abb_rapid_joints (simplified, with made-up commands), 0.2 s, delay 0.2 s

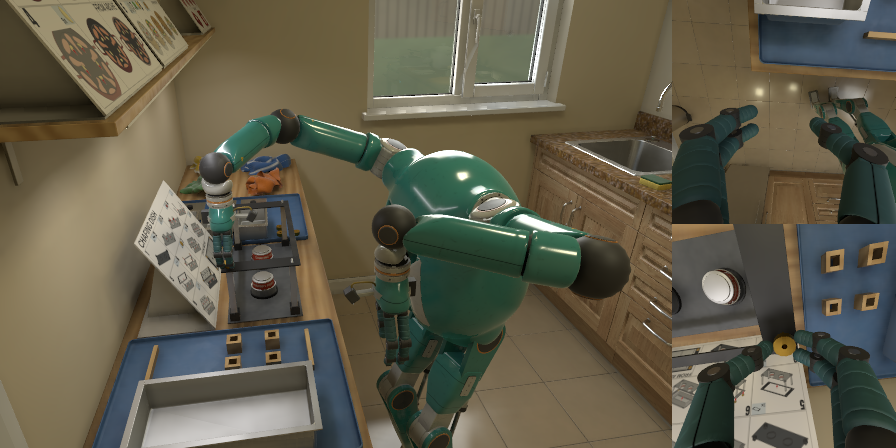R joints 119 44 -99 71 -63 82 156, 556 -109 188, 0 1 -100, 35 94 1, 22, tips 0 -20 145, 12 19 146, -12 18 146. L joints 86 98 -59 122 -72 94 -58, 360 342 200, 1 1 -100, -25 -97 -1, 57, tips 0 38 145, 12 -37 147, -12 -37 147. Torso joints 471. Base. Camera 722 940 775, -36 -83 -43, -91 41 -1
T_ROB_R: MoveAbsJ [118.8,44.2,-98.8,70.8,-62.5,82.3,156.4], v10, fine, tool0;
T_ROB_R: g_MoveTo 21.7;
T_ROB_R: Set_thumb [0.0,-20.4,145.3];
T_ROB_R: Set_index [11.5,19.1,146.0];
T_ROB_R: Set_middle [-11.5,17.6,146.4];
T_ROB_L: MoveAbsJ [86.4,98.3,-59.2,121.8,-71.7,93.5,-58.0], v10, fine, tool0;
T_ROB_L: g_MoveTo 57.2;
T_ROB_L: Set_thumb [0.0,37.6,145.4];
T_ROB_L: Set_index [11.5,-36.8,146.8];
T_ROB_L: Set_middle [-11.5,-36.6,146.9];
Set_torso [471.3];
Set_base [0.0,0.0,0.0];

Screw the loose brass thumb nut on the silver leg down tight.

T_ROB_R: MoveAbsJ [115.8,44.2,-94.1,70.5,-66.4,84.6,107.2], v100, fine, tool0;
T_ROB_R: g_MoveTo 27.6;
T_ROB_R: Set_thumb [0.0,-22.8,145.6];
T_ROB_R: Set_index [11.5,21.8,146.6];
T_ROB_R: Set_middle [-11.5,22.7,146.0];
T_ROB_L: MoveAbsJ [86.2,98.0,-59.5,121.7,-71.9,93.4,-58.0], v10, fine, tool0;
T_ROB_L: g_MoveTo 57.6;
T_ROB_L: Set_thumb [0.0,37.8,145.4];
T_ROB_L: Set_index [11.5,-37.6,146.8];
T_ROB_L: Set_middle [-11.5,-37.0,147.0];
Set_torso [472.5];
